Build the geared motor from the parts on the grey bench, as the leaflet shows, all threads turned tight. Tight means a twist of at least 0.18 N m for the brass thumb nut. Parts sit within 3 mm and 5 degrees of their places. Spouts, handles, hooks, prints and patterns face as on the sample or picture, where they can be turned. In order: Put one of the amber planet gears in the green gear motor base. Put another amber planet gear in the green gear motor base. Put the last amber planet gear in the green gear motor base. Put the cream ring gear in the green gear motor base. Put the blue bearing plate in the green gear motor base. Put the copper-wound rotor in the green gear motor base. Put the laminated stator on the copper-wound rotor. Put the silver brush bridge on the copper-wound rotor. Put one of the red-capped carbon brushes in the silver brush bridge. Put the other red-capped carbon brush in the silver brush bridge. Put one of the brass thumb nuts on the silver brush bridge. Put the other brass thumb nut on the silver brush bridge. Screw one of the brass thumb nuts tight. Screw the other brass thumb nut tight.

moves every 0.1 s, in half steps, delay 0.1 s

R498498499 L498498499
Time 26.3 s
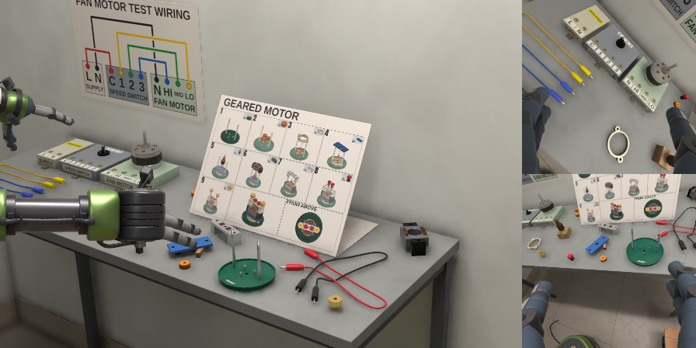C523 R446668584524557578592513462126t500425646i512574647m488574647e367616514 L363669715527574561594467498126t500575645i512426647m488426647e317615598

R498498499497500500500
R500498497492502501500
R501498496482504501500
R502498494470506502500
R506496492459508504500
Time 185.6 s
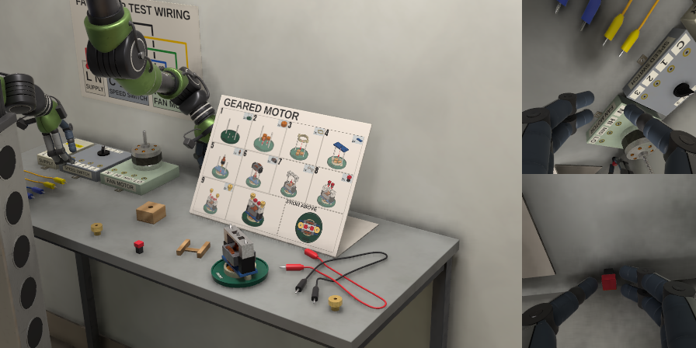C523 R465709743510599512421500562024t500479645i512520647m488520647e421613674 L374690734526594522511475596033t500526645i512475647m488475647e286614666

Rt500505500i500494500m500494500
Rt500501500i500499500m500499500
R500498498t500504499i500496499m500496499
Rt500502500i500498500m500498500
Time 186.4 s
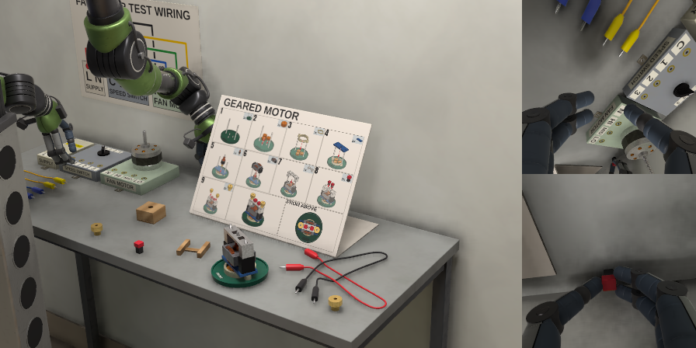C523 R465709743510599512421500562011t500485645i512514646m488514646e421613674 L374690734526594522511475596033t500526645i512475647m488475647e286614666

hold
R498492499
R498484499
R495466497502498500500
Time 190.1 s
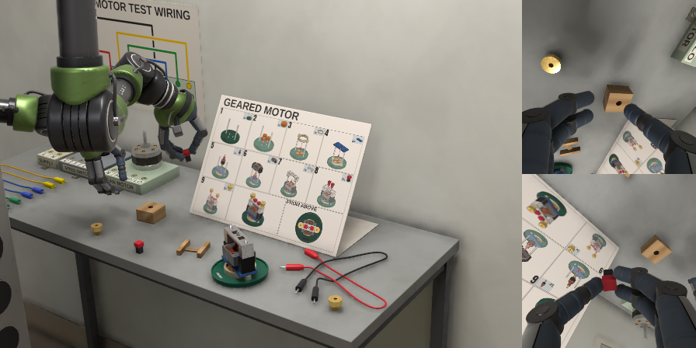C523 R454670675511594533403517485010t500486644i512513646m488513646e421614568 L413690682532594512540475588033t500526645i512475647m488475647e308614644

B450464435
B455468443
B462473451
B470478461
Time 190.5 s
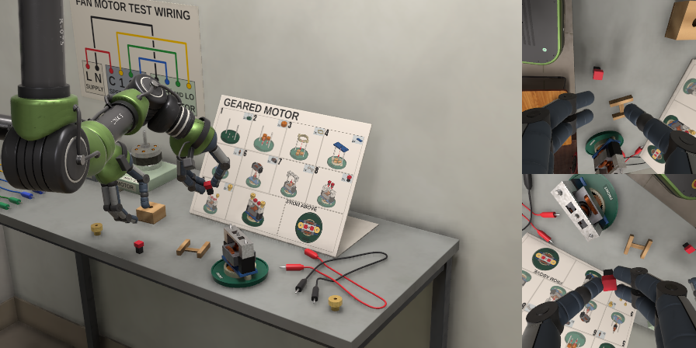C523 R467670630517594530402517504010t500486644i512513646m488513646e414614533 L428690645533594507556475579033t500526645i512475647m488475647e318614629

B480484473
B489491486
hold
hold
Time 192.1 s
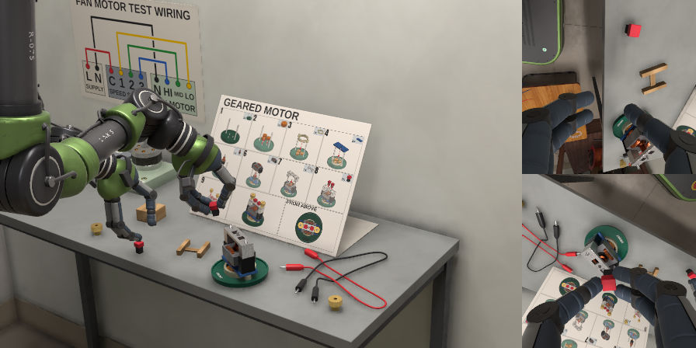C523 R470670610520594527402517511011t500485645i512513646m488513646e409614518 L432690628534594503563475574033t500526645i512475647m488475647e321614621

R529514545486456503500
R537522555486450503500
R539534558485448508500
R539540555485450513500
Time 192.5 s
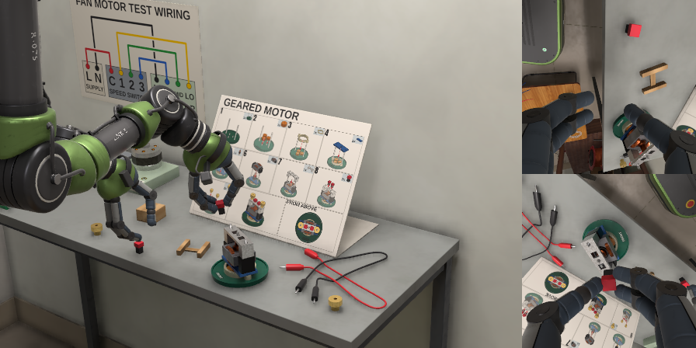C523 R474672616512596524402515490011t500485645i512513646m488513646e411616524 L432690628534594503563475574033t500526645i512475647m488475647e321614621

R533542544484456518500
R526538531485464522500
R515530519488476519500
R506522508
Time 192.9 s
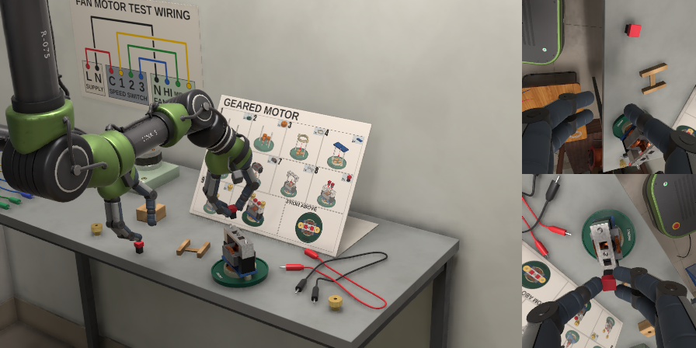C523 R479678624498599517406504465011t500485645i512513646m488513646e417617536 L432690628534594503563475574033t500526645i512475647m488475647e321614621

R500514503
R499506499
hold
hold
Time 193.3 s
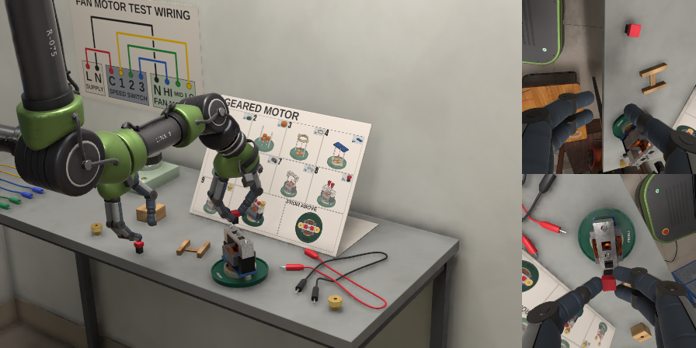C523 R480682625492599513408498460011t500485645i512513646m488513646e419617540 L432690628534594503563475574033t500526645i512475647m488475647e321614621

hold
R499502499500498500500
R500504497499496499500
R498506496
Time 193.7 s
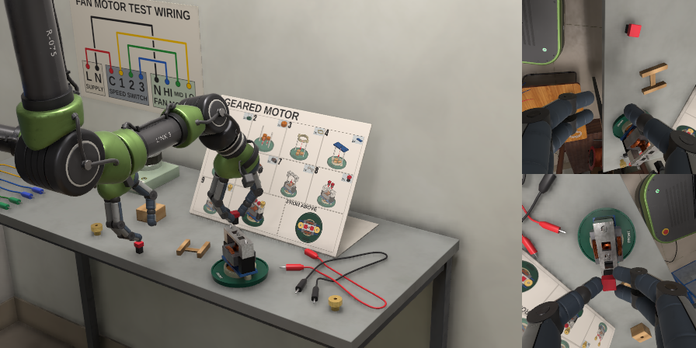C523 R480682625492599513409498459011t500485645i512513646m488513646e419617540 L432690628534594503563475574033t500526645i512475647m488475647e321614621

R498508496
R497512497499498499500
R497514497
R499514499
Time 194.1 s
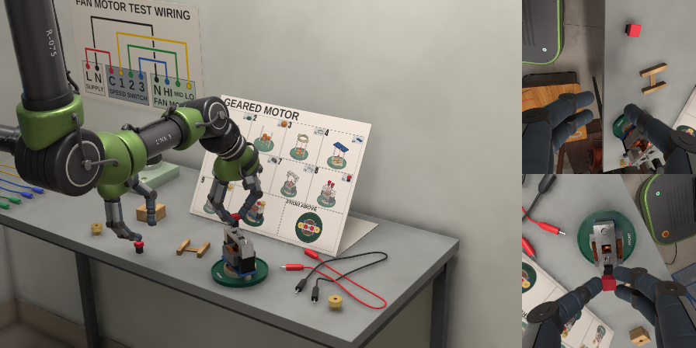C523 R480683625492599512409498458011t500485645i512513646m488513646e419617540 L432690628534594503563475574033t500526645i512475647m488475647e321614621

R499514499
R499514499
R499514499
R499514499
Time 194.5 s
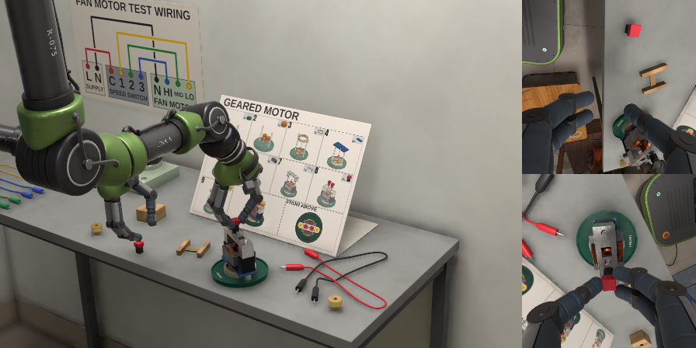C523 R480686625493599512409498458011t500485645i512513646m488513646e419617540 L432690628534594503563475574033t500526645i512475647m488475647e321614621

R499512499
R499512499
R499514499
R499514499
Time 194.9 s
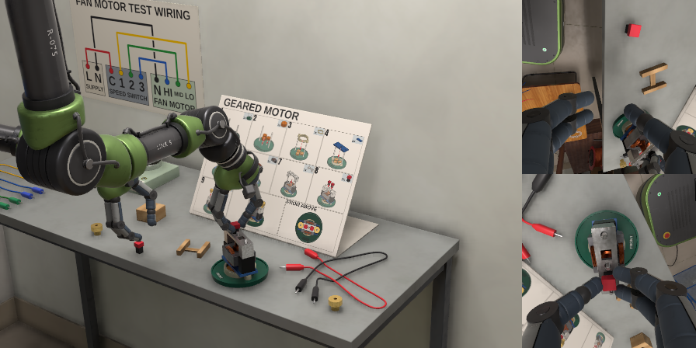C523 R479688625493599512409498458011t500485645i512513646m488513646e420617541 L432690628534594503563475574033t500526645i512475647m488475647e321614621

R499514499
R499510499
R499510499
R499498499
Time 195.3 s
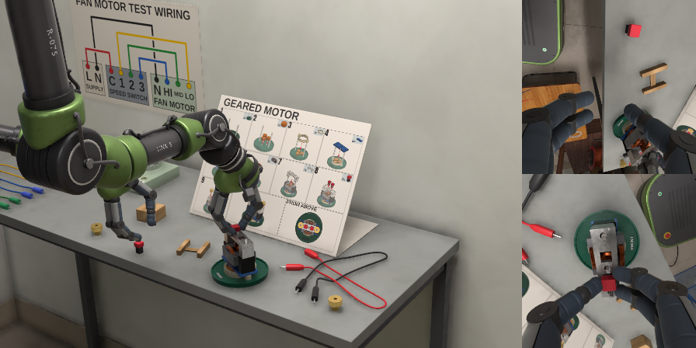C523 R479689625493599512409499458010t500485645i512513645m488513646e420616541 L432690628534594503563475574033t500526645i512475647m488475647e321614621

hold
hold
hold
hold
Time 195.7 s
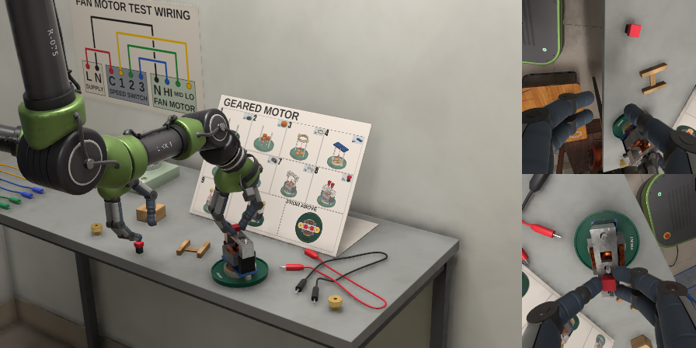C523 R480689625493599512409498458010t500485645i512513646m488513646e420617541 L432690628534594503563475574033t500526645i512475647m488475647e321614621

hold
Rt500503499i500498500m500498500 L500492500
Rt500501500i500501500m500499500 L501484501
Rt500498500i500502500m500501500 L506464505
Rt500497500i500503500m500503500 L509446511501500501500
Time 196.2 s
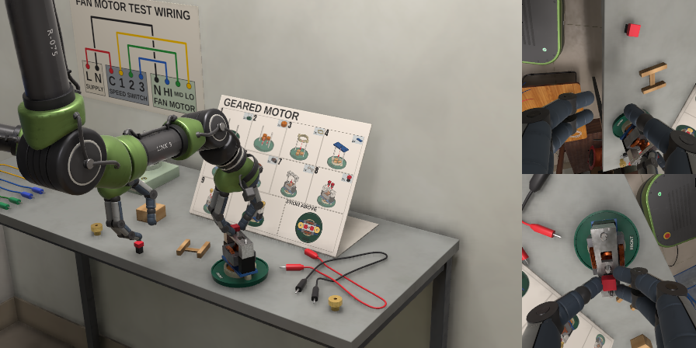C523 R479689625493599512409498458011t500485645i512513646m488514646e420616541 L432689628534594503563475574033t500526645i512475647m488475647e321614621

Rt500496500i500504500m500504500 L516418518
Rt500496500i500505500m500504500 L522398526503500500500
R500494497 L531378534
R499486499i500503500m500502500 L539366543506500500500
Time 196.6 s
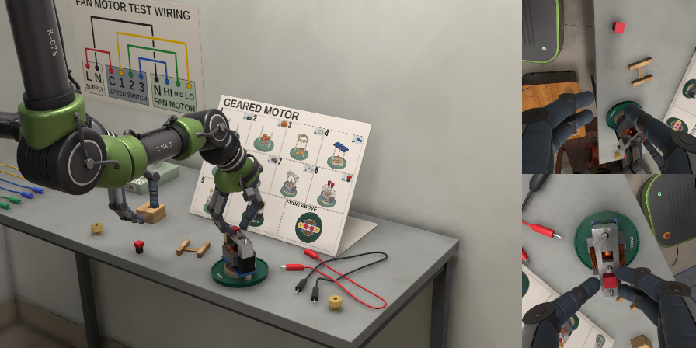C523 R479689625493599512409498458019t500481645i512517646m488517646e420616541 L435679631533594504563475574033t500526645i512475647m488475647e320614620

R494474500503500494500t500499500m500502500 L549360553506500500500
R485466505506498487500t500499500i500501501m500502500 L555360561506500500500
R465466512514494475500 L558372567506498500500
R441470520523488466500 L560384568506498500500
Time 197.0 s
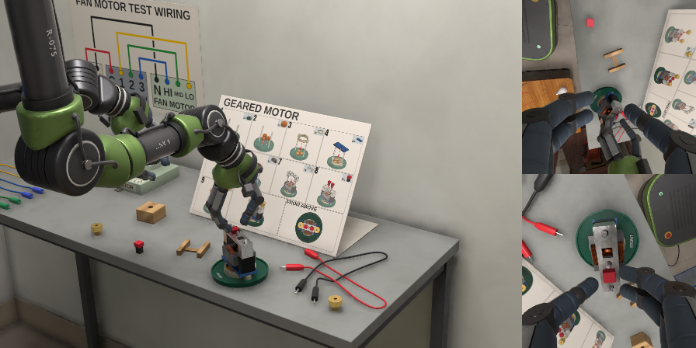C523 R479687625494599513409500458023t500479645i512519646m488519646e419617539 L440661637534594506562473573033t500526645i512475647m488475647e326615618

R415478531527482465500 L558404567506498500500
R393486540528478469500 L554422563506500500500
R375502551522474479500 L546444556
R365516559517472491500 L539462546504500501500
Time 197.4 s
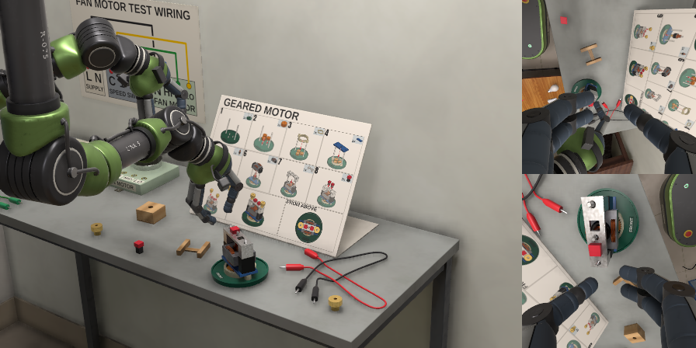C523 R471683629509597523413519454024t500479645i512520647m488520646e414616530 L450644648533594508562471573033t500526645i512475647m488475647e339617618

R363534562508472500500 L530478535
R366546561500472506500 L519488523
R374558558490474508500 L510494512
R385564552479474508500
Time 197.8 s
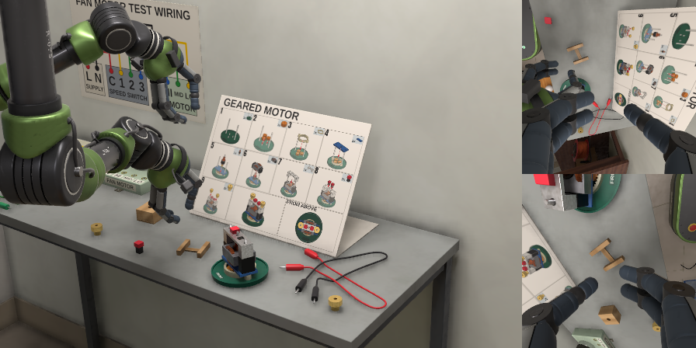C523 R449686639510594532423528442024t500479645i512520647m488520646e416616528 L456638655533594510562471573033t500526645i512475647m488475647e347617620

R403564544469478510500
R420560538462480509500
R441552530461484507500
R454544523463488505500
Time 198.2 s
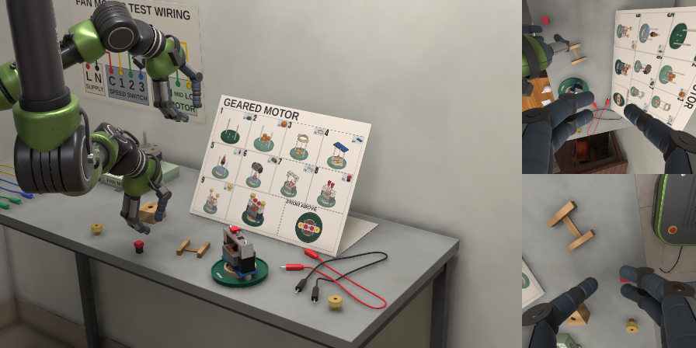C523 R434695646504597523429519432024t500479645i512520647m488520646e417617541 L457637656533594510562470573033t500526645i512475647m488475647e348616620

R470532516470492503500 L499498499
R481520509477494501500
hold
hold
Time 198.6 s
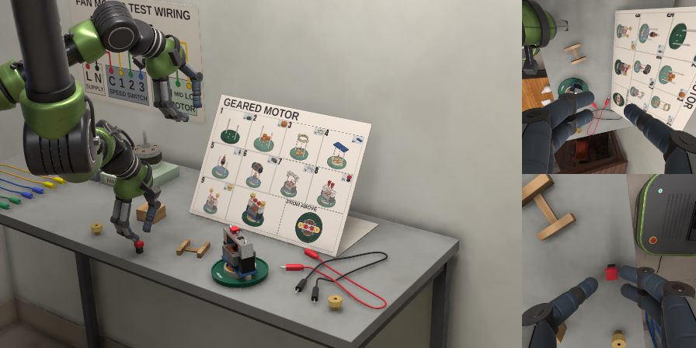C523 R427702649500600504434504425024t500479645i512520647m488520646e417615554 L457637656533594510562470573033t500526645i512475647m488475647e348616620

R497500497
hold
hold
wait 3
L500498497
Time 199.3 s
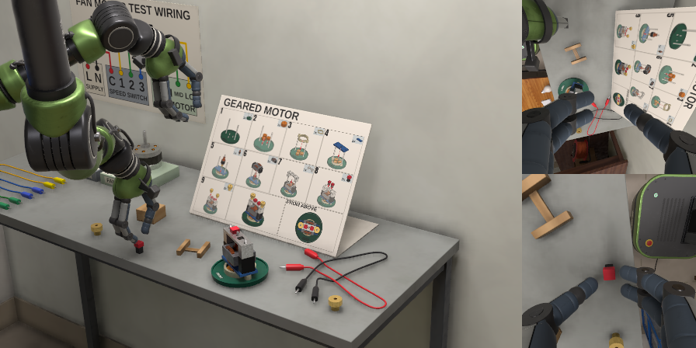C523 R426703649500600500434500424024t500479645i512520647m488520646e417615556 L457637656533594510562470573033t500526645i512475647m488475647e348616620

hold
L501500496
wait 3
R500504497
R500508497500502500500
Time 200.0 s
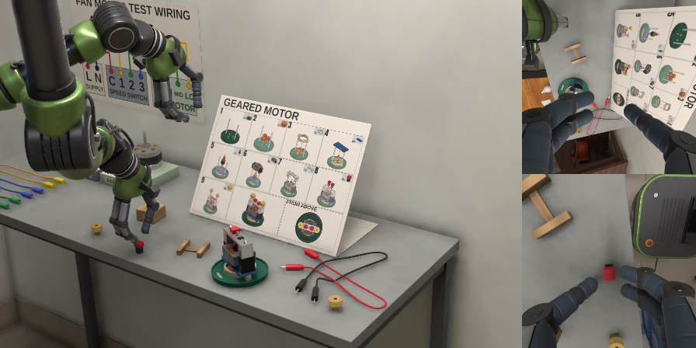C523 R426703649500600500434500424024t500479645i512520647m488520646e417615556 L457638656533594510562470573033t500526645i512475647m488475647e348616620

R501516499
R501522499
R501524499500502500500
R500522500 L499498499
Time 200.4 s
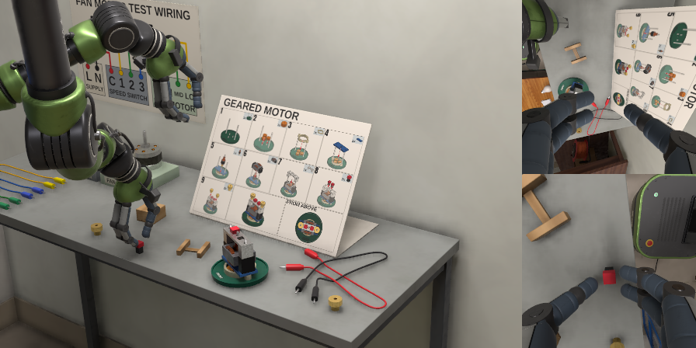C523 R426706649500600500434500425024t500479645i512520647m488520646e417615557 L457638656533594510562470573033t500526645i512475647m488475647e348616620

R499516499
R499512499
hold
R500502497
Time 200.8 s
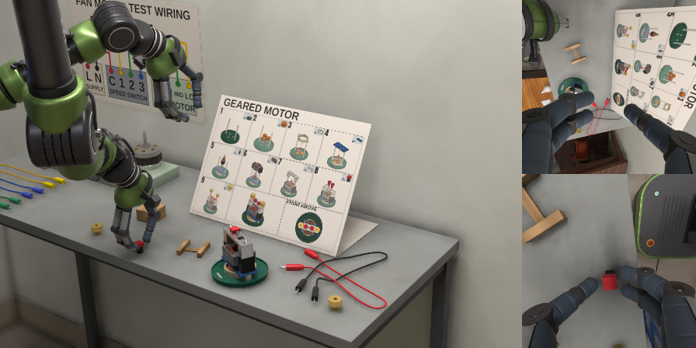C523 R426708649500600500433500425024t500479645i512520647m488520646e417614559 L457637656533594510562470573033t500526645i512475647m488475647e348616620

hold
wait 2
Rt500504500i500495500m500496500
Rt500505500
Ri500494500m500495500
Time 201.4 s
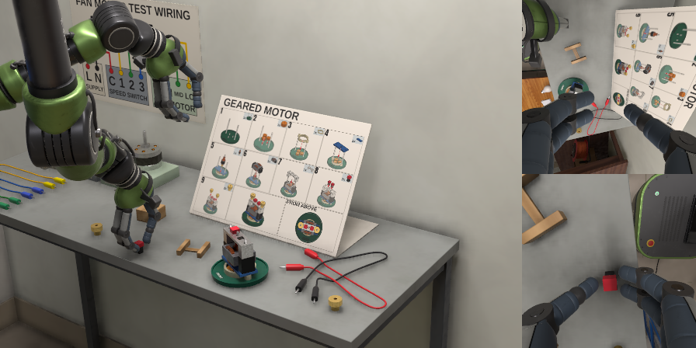C523 R427709649500600500433500425021t500480645i512518647m488519646e417614559 L457637656533594510562470573033t500526645i512475647m488475647e348616620

Rt500504500m500495500
Rt500503499i500497499m500498499
Rt500502500i500499500m500498500
Rt500502499i500497499
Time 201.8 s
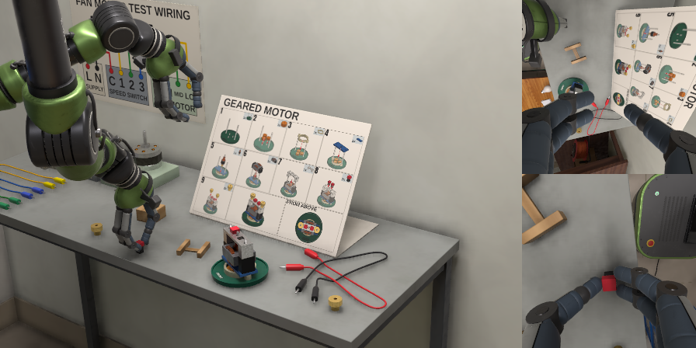C523 R427709649500600500433500425013t500484645i512514647m488515646e417614559 L457637656533594510562470573033t500526645i512475647m488475647e348616620

Rt500505498i500495498m500496499
Rt500507497i500494498m500494498
hold
Ri500494498
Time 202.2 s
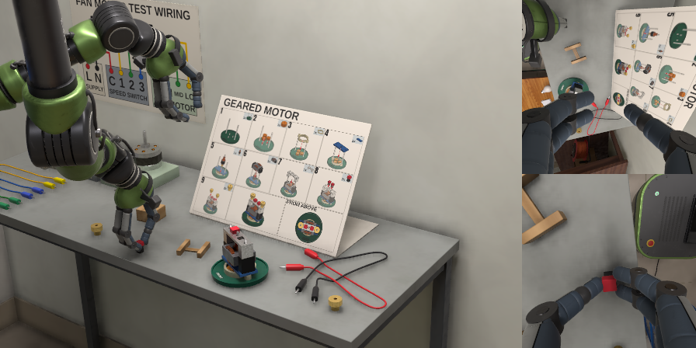C523 R427709649500600500433500425011t500486645i512513646m488514646e417614559 L457637656533594510562470573033t500526645i512475647m488475647e348616620

hold
R499498499
R499492499
R500484497
R505472494508502500500
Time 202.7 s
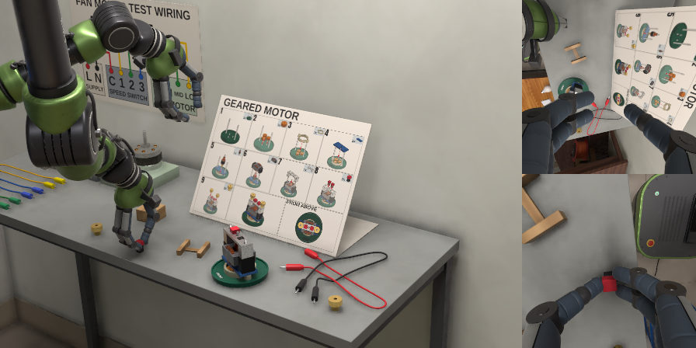C523 R426708649500600500433500425010t500486644i512513646m488514646e417614559 L457637656533594510562470573033t500526645i512475647m488475647e348616620

R514460488517504499500
R532444477531508499500
R548430465541512497500
R570418453545516492500
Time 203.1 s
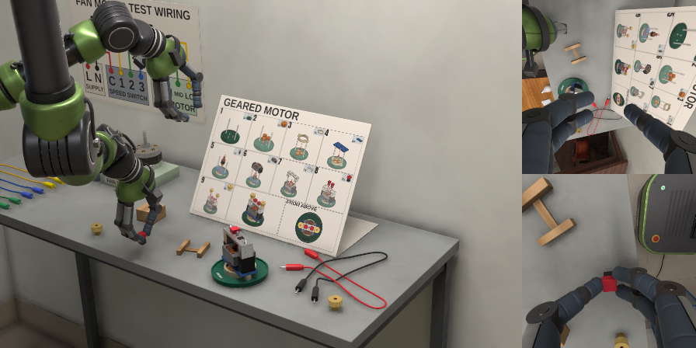C523 R429702648501600510432507427010t500486644i512513646m488514646e417615551 L457637656533594510562470573033t500526645i512475647m488475647e348616620

R589410443542520490500
R607408436532522489500
R621412429521524489500
R631424425511526491500
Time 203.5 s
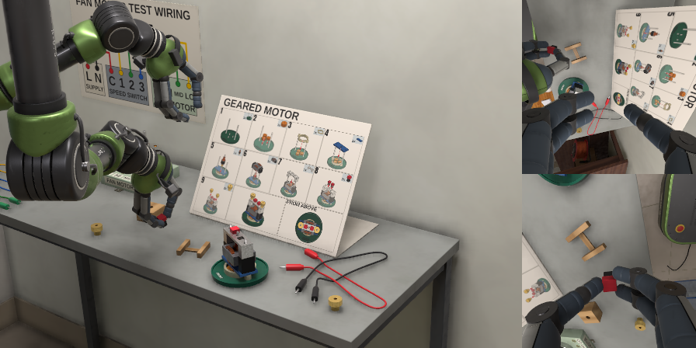C523 R443689640507595529426525438010t500486644i512513646m488514646e417616532 L457637656533594510562470573033t500526645i512475647m488475647e348616620

R635436423501528493500
R634454424490528499500
R628468430480526504500
R616486438471524514500
